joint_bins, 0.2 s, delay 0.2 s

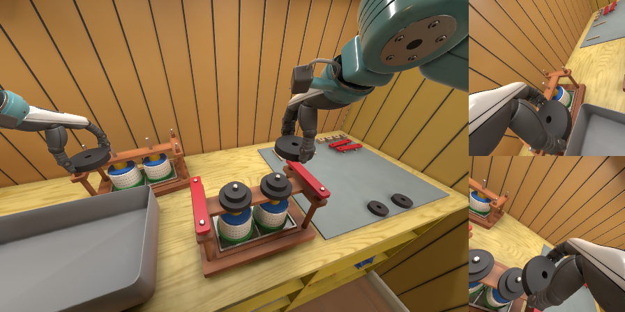R joints 129 49 -80 124 87 -98 78, 452 -179 305, -1 1 -100, 100 -7 -1, 72, tips 15 3 125, 21 89 126, 4 91 125. L joints 138 64 -110 104 96 -65 22, 544 298 255, 0 0 -100, -94 33 0, 71, tips 14 -3 125, 21 -90 126, 4 -88 126. Torso joints 232. Base. Head -8 36. Camera 187 -11 482, 80 -11 -59, -14 -99 0

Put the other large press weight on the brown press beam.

128 127 128 128 128 128 129 152 128 128 128 128 128 128 128 128 128 128 129 128 128 128 128 127 148 128 128 128 128 128 128 128 128 128 128 126 135 133 128 128
